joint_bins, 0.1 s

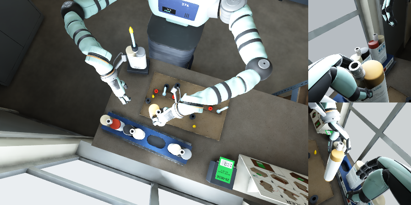R joints 89 56 -55 92 112 -78 52, 567 -85 310, -13 22 -97, 86 51 0, 40, tips 13 13 105, 18 65 105, 3 65 105. L joints 93 55 -76 85 113 -52 46, 601 68 242, -18 -37 -91, -91 41 1, 44, tips 11 -12 105, 17 -68 105, 3 -69 105. Torso joints 229. Base. Camera 721 90 1061, -20 -7 -98, -31 95 0

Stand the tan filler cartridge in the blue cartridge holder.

128 128 128 128 128 128 128 125 128 128 128 128 128 128 128 128 128 132 121 125 110 127 128 133 93 129 128 128 128 128 128 128 128 128 128 128 128 128
